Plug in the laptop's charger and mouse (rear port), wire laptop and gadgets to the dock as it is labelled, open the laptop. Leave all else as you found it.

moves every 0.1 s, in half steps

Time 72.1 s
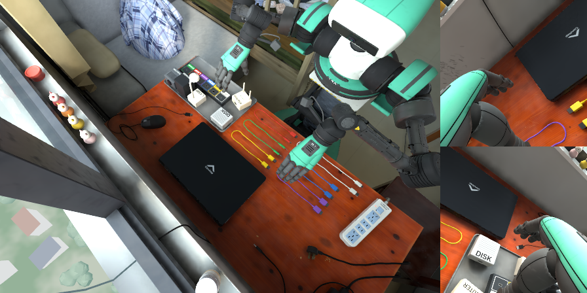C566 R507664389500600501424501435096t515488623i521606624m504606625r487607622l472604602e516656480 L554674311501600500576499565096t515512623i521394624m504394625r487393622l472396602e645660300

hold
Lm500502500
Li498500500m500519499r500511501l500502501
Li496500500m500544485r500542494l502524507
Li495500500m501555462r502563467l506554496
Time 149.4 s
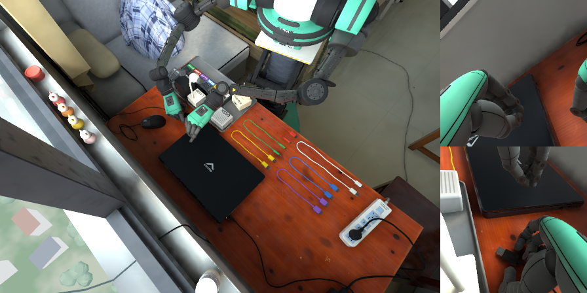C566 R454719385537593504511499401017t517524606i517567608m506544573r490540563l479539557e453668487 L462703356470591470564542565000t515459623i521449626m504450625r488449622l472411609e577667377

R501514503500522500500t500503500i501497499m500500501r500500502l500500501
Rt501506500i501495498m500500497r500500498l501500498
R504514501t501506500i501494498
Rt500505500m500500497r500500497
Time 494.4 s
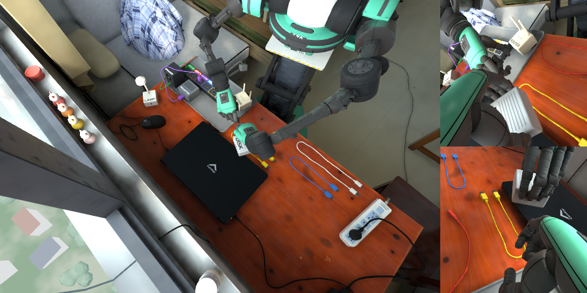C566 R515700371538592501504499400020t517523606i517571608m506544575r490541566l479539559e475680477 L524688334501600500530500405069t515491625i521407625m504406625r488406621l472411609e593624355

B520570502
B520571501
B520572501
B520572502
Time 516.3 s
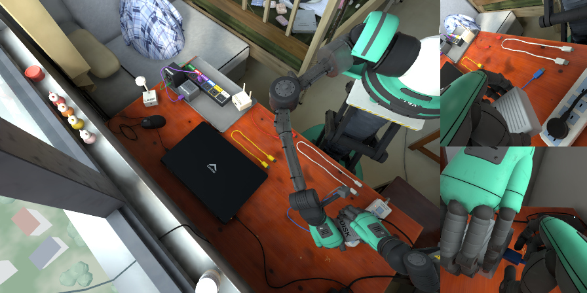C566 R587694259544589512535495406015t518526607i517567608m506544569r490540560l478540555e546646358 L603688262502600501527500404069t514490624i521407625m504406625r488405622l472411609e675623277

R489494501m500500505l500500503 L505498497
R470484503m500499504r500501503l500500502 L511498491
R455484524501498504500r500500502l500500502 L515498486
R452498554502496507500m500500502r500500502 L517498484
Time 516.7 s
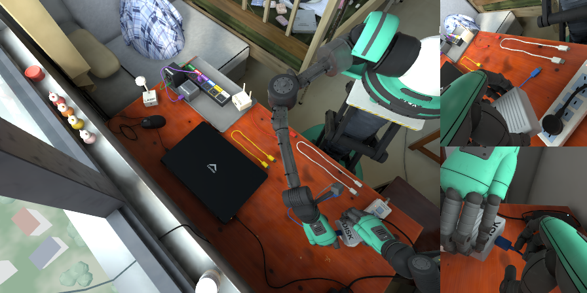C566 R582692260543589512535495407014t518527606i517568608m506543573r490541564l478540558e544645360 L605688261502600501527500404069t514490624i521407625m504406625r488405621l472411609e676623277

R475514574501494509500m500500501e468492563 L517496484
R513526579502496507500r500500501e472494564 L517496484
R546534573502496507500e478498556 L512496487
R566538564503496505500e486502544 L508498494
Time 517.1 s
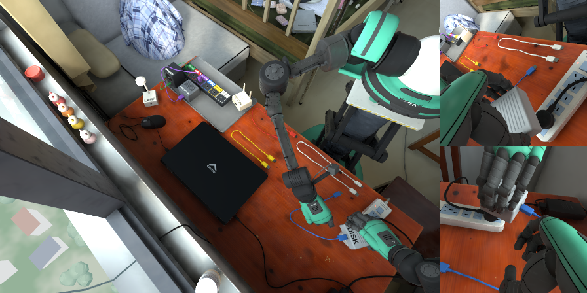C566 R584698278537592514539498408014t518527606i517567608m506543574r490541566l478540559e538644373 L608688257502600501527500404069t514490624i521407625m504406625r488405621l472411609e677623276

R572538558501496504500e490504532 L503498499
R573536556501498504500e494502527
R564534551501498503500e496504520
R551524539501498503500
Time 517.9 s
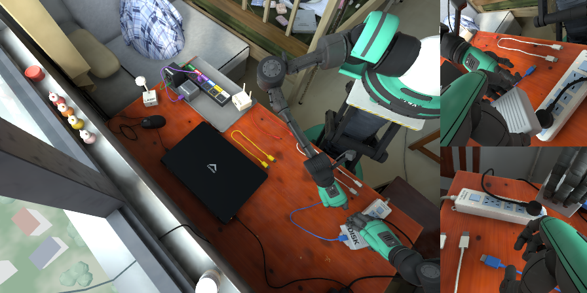C566 R601707291534593516541500409014t518527606i517567608m506543574r490541566l478540559e537645380 L608688257502600501527500404069t514490624i521407625m504406625r487405622l472411609e677623276

hold
hold
hold
L499496502
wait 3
R509508505t499497500i499502500
R518518510
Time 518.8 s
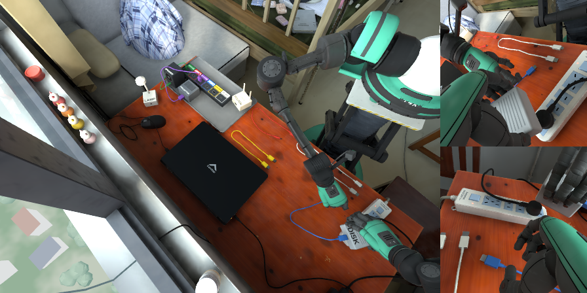C566 R601708292534593516541501409015t517526606i517568608m506543574r490541566l478540559e537645380 L608688257502600501527500404069t514490624i521407625m504406625r487405622l472411609e677623276

R525528514 Lt507441476m500520497r501509500
R525532514
R520532510
R509528505
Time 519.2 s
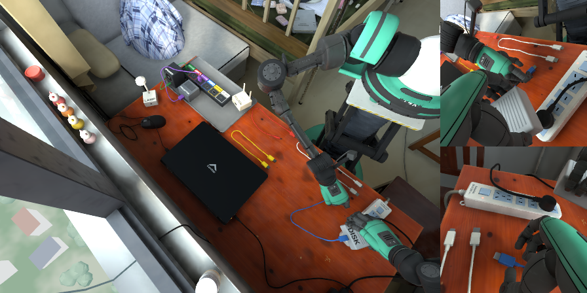C566 R606714294534593516541501409018t517524606i517569608m506543574r490541566l478540559e537648379 L608688257502600501527500404069t517490625i520406625m503406625r488406622l472411609e677623276

R501522503
R499516502
R500512500
R500508500
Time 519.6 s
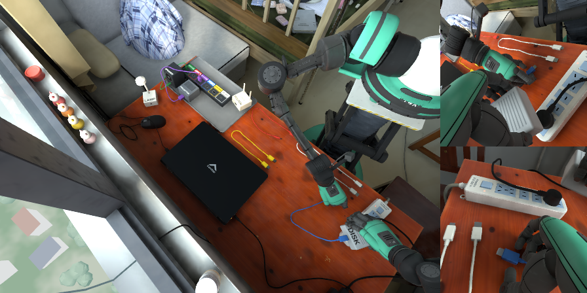C566 R606718295534593516541500409018t517524606i517569608m506543574r490541566l478540559e538650379 L608688257502600501527500404069t517490625i520406625m503406625r488406622l472411609e677623276

R500504500
R500502500
Lt503441476i500537496r500509500
hold
hold
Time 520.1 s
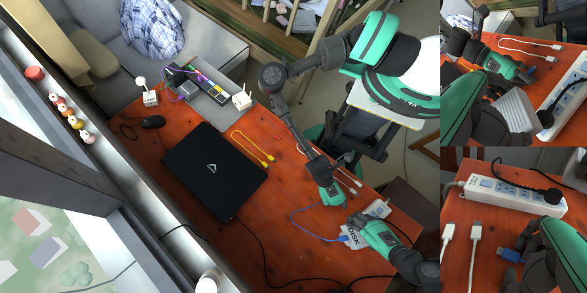C566 R606719294534593516541500409018t517524606i517569608m506543574r490541566l478540559e538650379 L608688257502600501527500404069t516490625i521407625m503406625r487406622l472411609e677623276

R502502501500498500500
R502504501t500501500
R502506501i500501500
hold
R502506501i500501500
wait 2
R502504501502498501500t500505501i500496501
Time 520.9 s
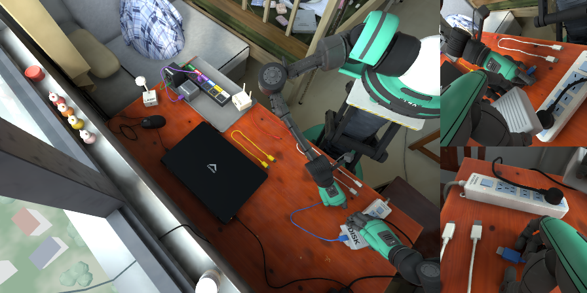C566 R606719294534593516541501409017t517525606i517569607m506543574r490541566l478540559e538650378 L608688258502600501527500404069t516490625i521407625m503406625r487406622l472411609e677623276

R501500503504498501500
Ri500496500
R501502503t500502500i501495500 Lt502441476r501509500
Ri501495500
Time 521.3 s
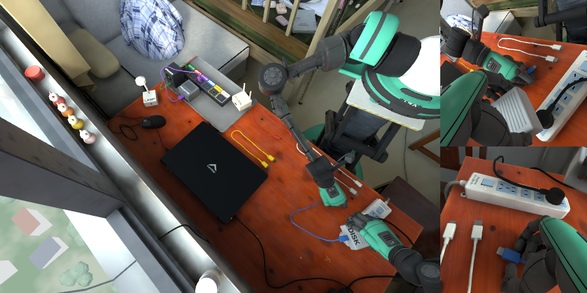C566 R606719294533593518542502409011t517529607i517566608m506543574r490541566l478540559e538650378 L608688257502600501527500404069t516490625i521407625m503406625r487406622l472411609e678623276

Rt500502500
Rt500503500i500495500
Rt500503500i500495500
Rt500501500i499500500
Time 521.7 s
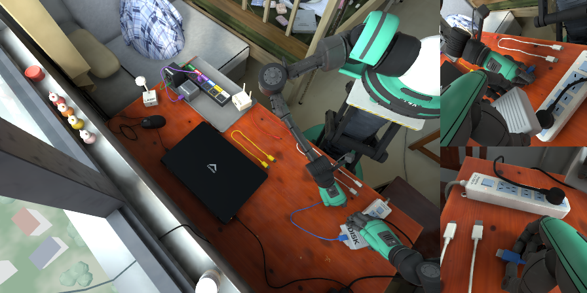C566 R606719295533593518542502409006t517531607i518560608m506543574r490541566l478540559e538650378 L608688257502600501527500404069t514490624i521407625m504406625r487405621l472411609e677623276

Rt501505497i501495497m500500499r500500499
Rt501511494i502490494m500500497r500500497l501500498
Rt502515491i503485491
Rt501515492m500500497r500500497l501501497
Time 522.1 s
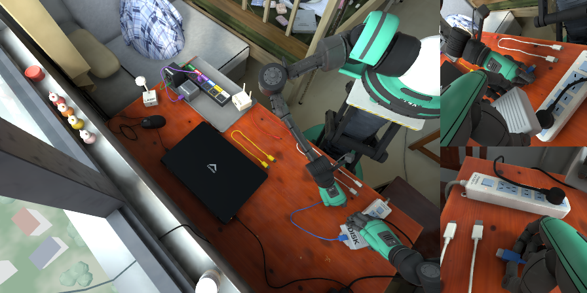C566 R606719295533593518542502409004t518533606i519560607m506543572r490541563l479540558e538650378 L608688257502600501527500404069t514490624i521407625m504406625r487405621l472411609e677623276

Rt501516492i503484491m500500497r500500497
Rt501512495i501487494m500500497l500500498
Rt501509496i501489495m500500497r500500497l500500498
Rt501511495i502488494m500500497l500500498
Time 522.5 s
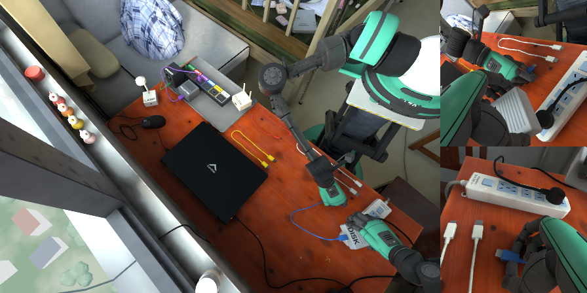C566 R606719295533593518542502409004t518533606i520560608m506543569r490540561l479540555e538650378 L608688257502600501527500404069t514490624i521407625m504406625r487405621l472411609e677623276

Rt501513493i501487492m500500497r500501497l500501498
Rt501515492i501485491m500500497l500501498
R502500501t501516491i500484490m500500497r499501498l500501498e505526510
Rm500501498r499501498l500501498e511548518 Lt506441476
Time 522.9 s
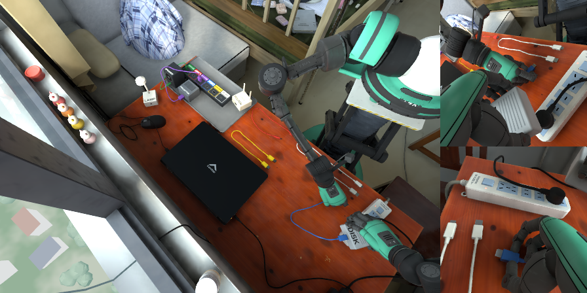C566 R606719295533593518542502409004t518533606i521560608m506544564r490541557l478541552e539652379 L608688257502600501527500404069t514490624i521407625m504406625r487405621l472411609e677623276

Rt502514493i500485491e514556521
Rt502515492i501484490m500501499r500501499e519554519
Rr500501499e521554519
R499502502e526554518
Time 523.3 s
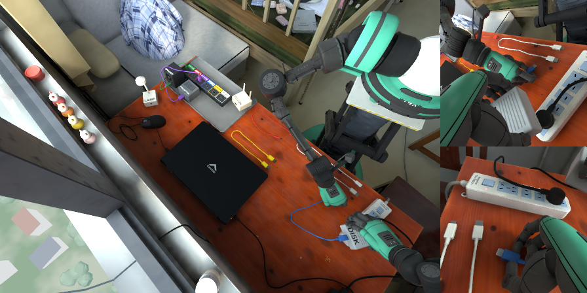C566 R606719295533593518542502409005t518533606i519560608m506545563r490542556l478542551e542663383 L608688257502600501527500404069t514490624i521407625m504406625r487406621l472411609e678623276

Rt502516491r500501500e529556515
Re533556515
Re538558512
R501504503e543556511
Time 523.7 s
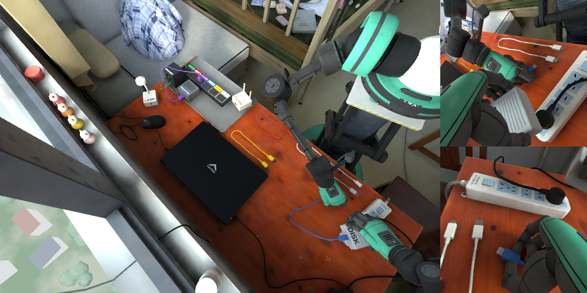C566 R606719294533593517542502409005t519533607i518559608m506545563r490543556l478542551e549675386 L608688257502600501527500404069t514490624i521407625m504406625r487406621l472411609e678623276

Re544552507
hold
hold
hold
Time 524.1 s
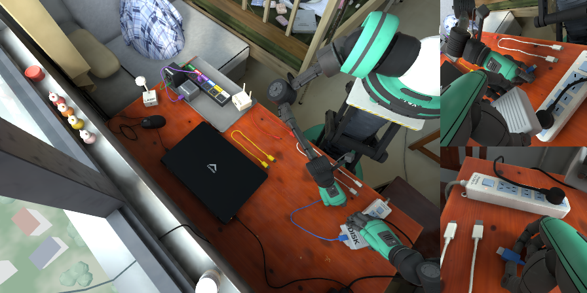C566 R606719294533593517542501409005t519533607i518559607m506545563r490543556l478542551e554682388 L608688257502600501527500404069t514490624i521407625m504406625r487406621l472411609e678623276

R499478502499498502500 L492494506500494500500
R495450503497496503500 L482492511500488500500
R482428503488492511500t500515492i503486492 L476488516499484502500
R470430508480488517500t499510495i502490495r500500499 L476486518499484502500
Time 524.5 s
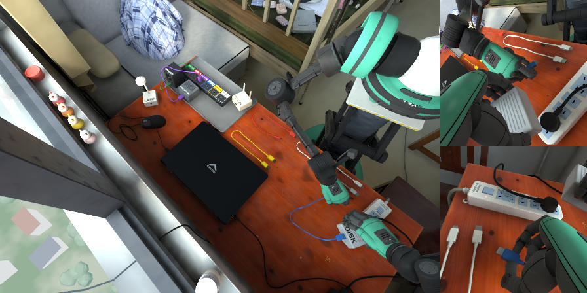C566 R604710295530594515544500410005t519533607i518559608m506545563r490543556l478542551e552679388 L605687259502600501534500406069t514490624i521407625m504406625r487406621l472411609e678622276

R464442510475486519500t499507496i502492496 L471484518499480502500
R461456511474484521500 L466484521500478500500
R459464510474484521500 L466484523500476500500
R459468510474484521500i501492496 L466484523499476502500
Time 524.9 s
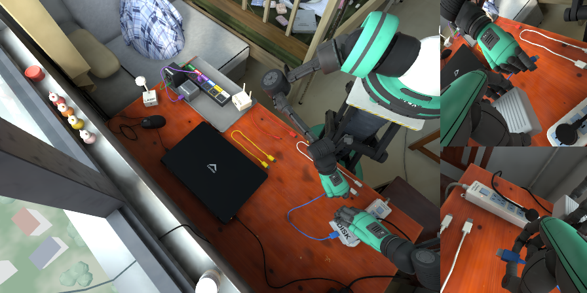C566 R595700296514599498554491417005t518533607i519560608m506545563r490543555l478542551e547673393 L598684263502600501548500412069t515490624i521407625m504406625r487406621l472411609e678620276

R461470511474484521500 L466482521499478502500
R461470511474484521500 L466482523499478502500
R459472510473484519500 L466484523499478502500
R457472510473484519500 L466484521498476499500
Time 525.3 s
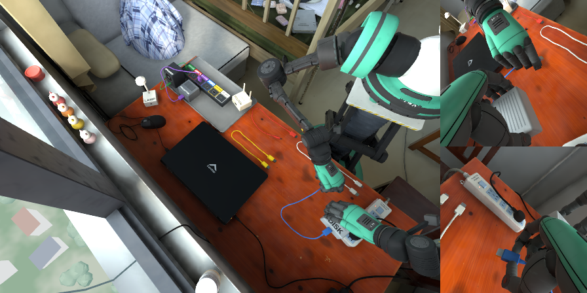C566 R586694297501598480566484426005t518533607i519560608m506545563r490543555l478542551e543667401 L591681268502600500562499421069t515490624i521407625m504406625r487406621l472411609e677616277

R460470508474484521500 L466484521498476499500
R459470510474484521500 L466484523499476502500
R459472510474486521500 L466484523499478502500
R459474510474486521500 L466482523499478502500
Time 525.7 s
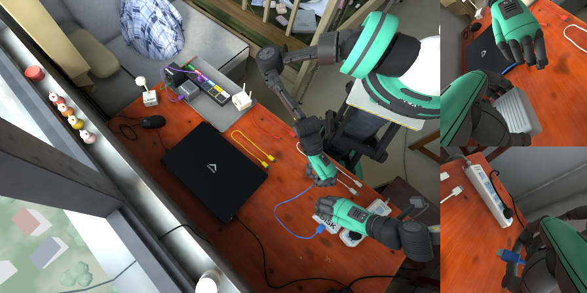C566 R577688298490591461576482437005t518533607i519560608m506545563r490543555l478542551e541660410 L583678272502600500574498433069t515490624i521407625m504406625r487406621l472411609e675613279

R457474510473484521500 L468484523499478502500
R457472510473484521500e499458544 L466484521499476502500
R459472510474484521500 L466484521499476502500
R459472510474484521500 L466480523499478502500
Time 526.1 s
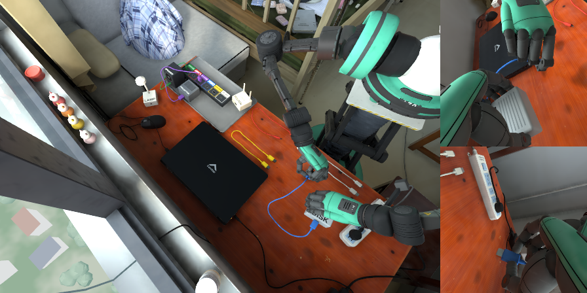C566 R567682299482580442585483450005t518533607i519560608m506545563r490543555l478542551e540651419 L576675276502600500585499447069t514490624i521407625m504406625r487406621l472411609e673608281

R457474510474484521500 L468484523500478500500
R458474508474484521500e504464528 L466484521498478499500
R458474508473484521500e514512528 L466484523497478501500
R457474510473484521500e524554524 L466484523499478502500e477470528
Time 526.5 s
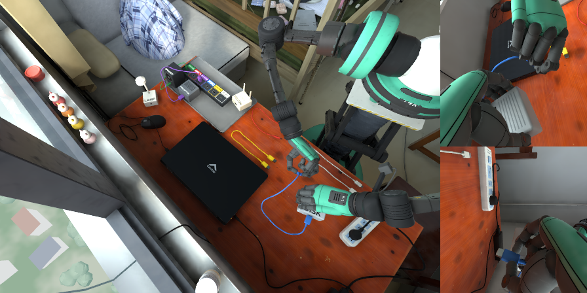C566 R558676300479564426592487463005t518533607i519560608m506545563r490543555l478542551e541645426 L569673281502600499592498462069t515490624i521407625m504406625r487406621l472411609e668604285

R455474511474484521500i501491495e530570518 L471484520499480502500e479474527
R455474509474486521500e529564509 L474484517500482500500e483486522
R465480506478488518500e522548505 L479488514500484500500t507441476m501520498e488494513
R475488505485492514500t500507497i502492496 L484492512499488502500e489496509
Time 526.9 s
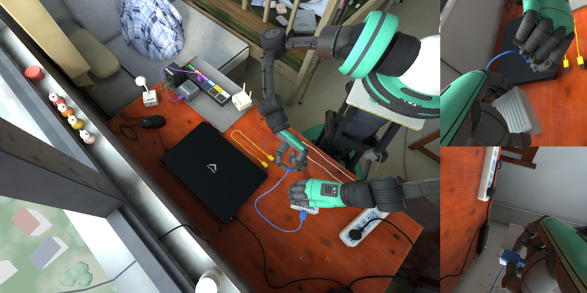C566 R549670302480546414597495475005t518533607i518560608m506545563r490543555l478542551e546658429 L563670284503600500597497475069t515490624i521407625m504406625r488406621l472411609e664601290

R487492502491496508500 Le496494505
R497496501 L499496502
hold
hold
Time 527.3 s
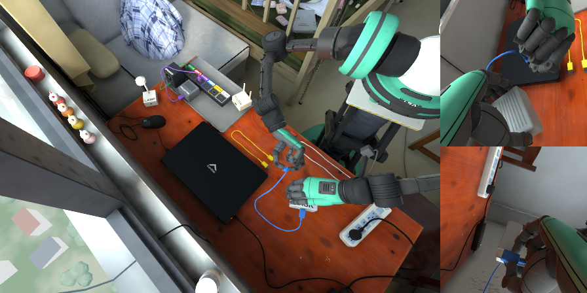C566 R547669302480542411597497477005t518533607i519560608m506545563r490543555l478542551e547660429 L562670285502600500597498477069t517490625i521406625m504406625r488406621l472411609e664600291

L500498500
B500499499
Lt503441476 B500494493
B500486483
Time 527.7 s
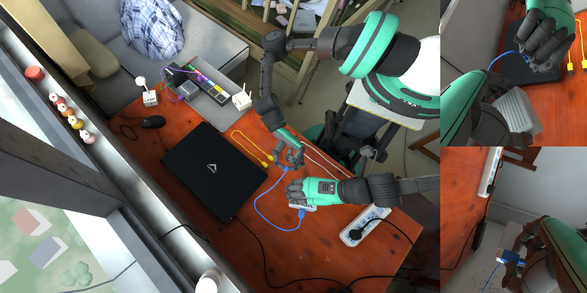C566 R547669303479542412597497476005t518533607i519560608m506545563r490543555l478542551e547660430 L561670286501600500597499476069t517490625i521407625m504406625r488406621l472411609e662600291

B499476472
L494498506499498497500 B499467462
B498459453
L496498505498500499500 B497453445
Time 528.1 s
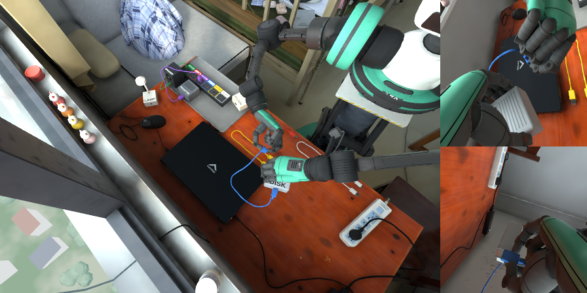C566 R531669318472542414595497468005t518533607i519560608m506545563r490543555l478542551e542660448 L544670300502600500595498469069t516490625i521407625m504406625r488406621l472411609e642600298

B496449440
B497446436
B497445434
B496445434
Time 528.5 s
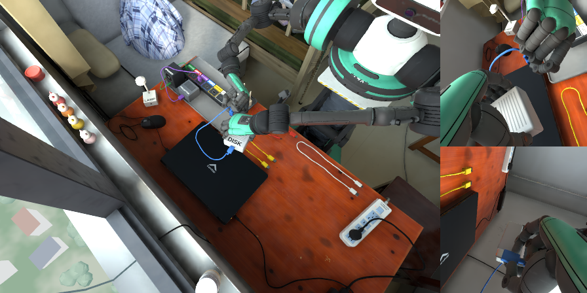C566 R500669360455542421586497449005t518533607i519560608m506545563r490543555l478542551e537660482 L509670340502600499587498450069t516490625i521407625m504406625r488406621l472411609e608600316

B496447437
B497450441
B498455447
B498461455
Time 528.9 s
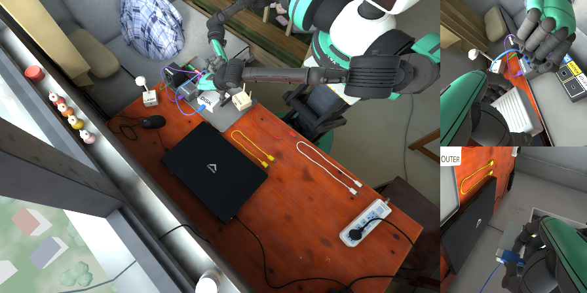C566 R482669397443542429577497436005t518533607i519560608m506545563r490543555l478542551e539660514 L488670376502600498578497437069t516490625i521407625m504406625r488406621l472411609e579600339

B499469464
Lt502441476 B499478473
B500487484
hold
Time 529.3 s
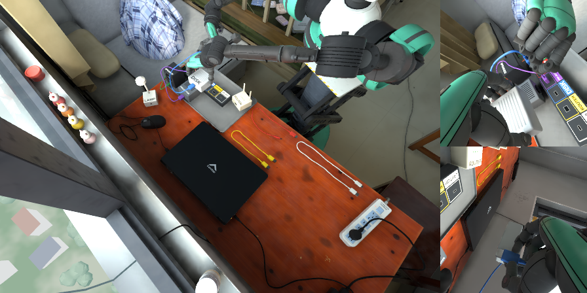C566 R474669421437542435570496429005t518533607i519560608m506545563r490543555l478542551e542660529 L478670400502600498571497430069t515490624i521407625m504406625r488406621l472411609e567600351

hold
hold
hold
hold
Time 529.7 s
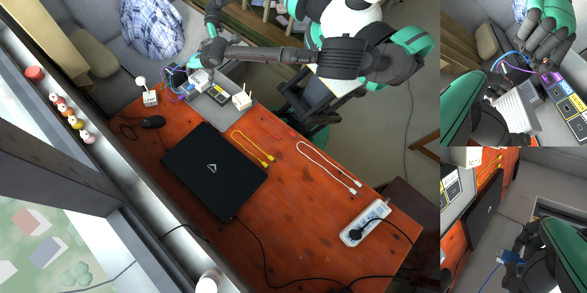C566 R475669421436542435570497429005t518533607i519560608m506545563r490543555l478542551e541660529 L478670399501600498571498430069t514490624i521407625m504406625r488406621l472411609e567600351

hold
hold
R500520500 L501522498e494518492
R499542502 L499552502e486542485
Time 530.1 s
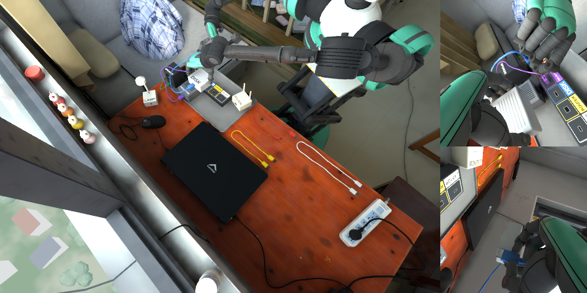C566 R474671421436542435570497429005t518533607i519560608m506545563r490543555l478542551e542660529 L478671400501600498571498429069t514490624i521407625m504406625r488405621l472411609e567601350

R499566504500498500500 L496580505e480560483
R499576504 L494590505499498502500e484568485
R499568504 L497580503e488564486
R499544504t501507497i501491495 L499552504t506441476e492546491
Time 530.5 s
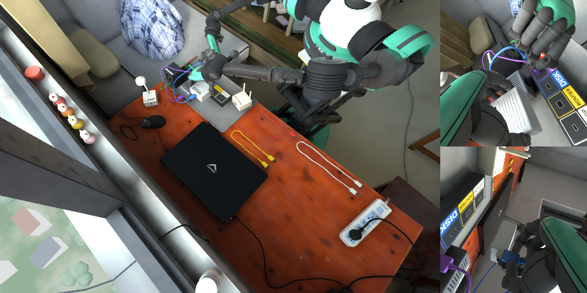C566 R474685422437542435571497430005t518533607i519560608m506545563r490543555l478542551e545667527 L476689401501600498571498430069t514490624i521407625m504406625r488405621l472411609e563614347

R501526503 L503532503e497528495
Ri501492495 Le498508499
R500498500
hold
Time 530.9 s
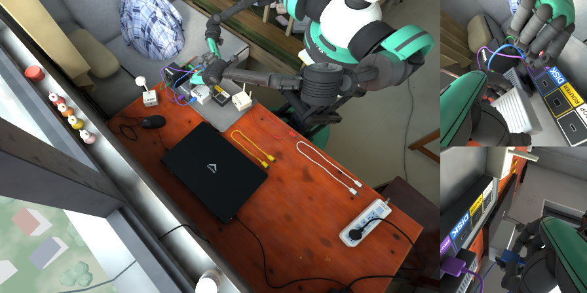C566 R474688422437542435571497429005t518532607i519559608m506545563r490543555l478542551e546668527 L477693401501600498571498430069t515490624i521407625m504406625r488406621l472411609e563618347

hold
R501510496499498502500
R502522492
R504532489500498506500
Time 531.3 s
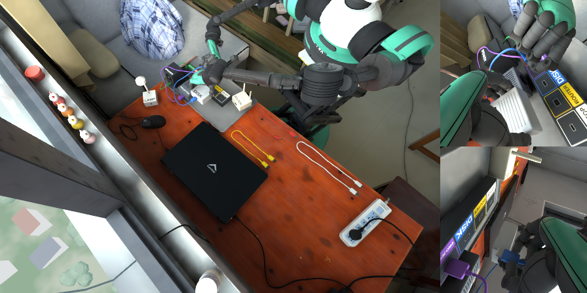C566 R474691422437541434571497430005t518532607i519559608m506545563r490543555l478542551e546670526 L477693401501600498571498430069t515490624i521407625m504406625r488406621l472411609e563618347

R504538487500496508500
R504542487500496508500
R502542488500496506500
R502534492501498504500e503512490
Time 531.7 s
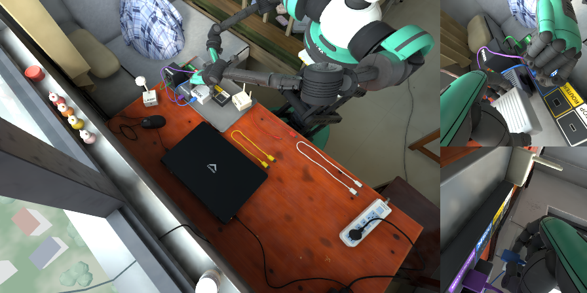C566 R475699419437538432573501432005t518532607i519559608m506545563r490543555l478542551e547675522 L477693401501600498571498430069t515490624i521407625m504406625r488406621l472411609e563618347

R501524498
R502514501
hold
hold
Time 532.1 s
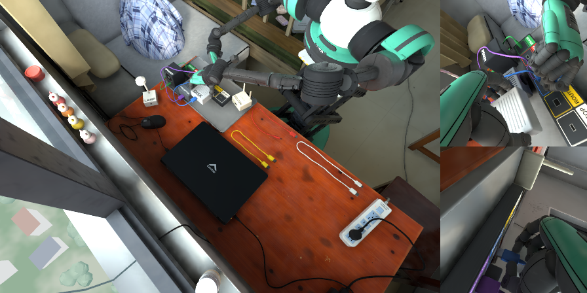C566 R475703418437537432573502432005t518532607i519559608m506545563r490543555l478542551e548676521 L477693401501600498571498430069t515490624i521407625m504406625r488406621l472411609e563618347

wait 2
R500500500498498499500
R500502500
R500504500
R502504501
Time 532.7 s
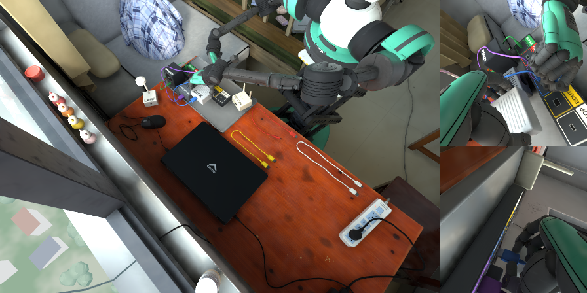C566 R474703418437537431574501433005t518532607i519559608m506545563r490543555l478542551e548677521 L477693401501600498571498430069t515490624i521407625m504406625r488406621l472411609e563618347

R502504501
R500504500t501508496i501490494
R500506500t502510495i502489493
Rt503512494i503487492
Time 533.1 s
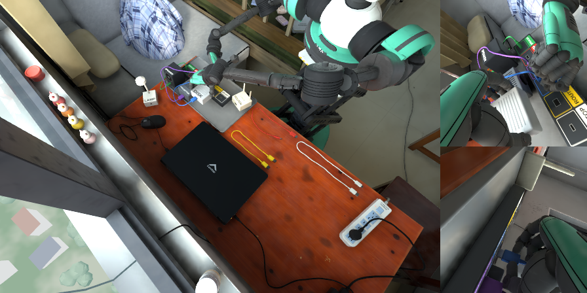C566 R475703418437537432574501433005t517533607i518560608m506545563r490543555l478542551e548677521 L477693401501600498571498430069t515490624i521407625m504406625r488406621l472411609e563618347

R502506501501498498500t503513493i503486491
R500506500499496497500t503515492i501484489
R499508502499496497500t504516492i499484489
R497506501500500500500
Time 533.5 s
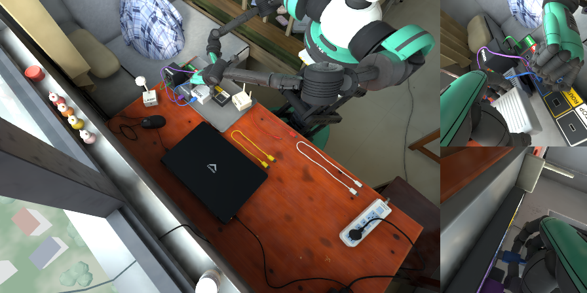C566 R475704419439537430575501434004t515533606i519560608m506545563r490543555l478542551e548677520 L477693401501600498571498430069t515490624i521407625m504406625r488406621l472411609e563618347

R496506499500506500500
R497506497498508499500
R499508497
R500500500500498500500
